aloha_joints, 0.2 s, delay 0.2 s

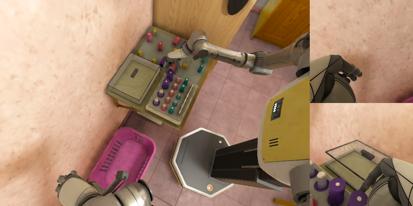R joints -4 28 -7 117 41 -68 12, 501 -285 124, -7 33 -94, 98 20 -1, 19, tips 15 26 134, 17 74 135, 7 49 67, -11 47 60. L joints 24 50 -11 129 41 -98 41, 579 345 380, 0 0 -100, -100 0 0, 104, tips 9 10 133, 25 -112 135, 6 -113 135, -11 -113 131. Torso joints 910. Base. Camera 426 245 950, 10 -36 -93, -93 -35 3
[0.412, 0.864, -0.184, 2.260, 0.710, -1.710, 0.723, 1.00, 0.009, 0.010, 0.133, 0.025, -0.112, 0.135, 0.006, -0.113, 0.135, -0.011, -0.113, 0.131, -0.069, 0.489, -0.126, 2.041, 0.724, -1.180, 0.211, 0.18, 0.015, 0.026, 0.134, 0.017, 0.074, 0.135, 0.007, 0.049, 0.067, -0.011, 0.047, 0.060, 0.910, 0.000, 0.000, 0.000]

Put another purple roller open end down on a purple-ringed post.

[0.412, 0.864, -0.184, 2.260, 0.710, -1.710, 0.722, 1.00, 0.009, 0.010, 0.133, 0.025, -0.112, 0.135, 0.006, -0.113, 0.135, -0.011, -0.113, 0.131, -0.073, 0.484, -0.131, 2.017, 0.721, -1.156, 0.194, 0.04, 0.015, 0.041, 0.131, 0.019, 0.058, 0.131, 0.007, 0.049, 0.068, -0.011, 0.047, 0.060, 0.910, 0.000, 0.000, 0.000]
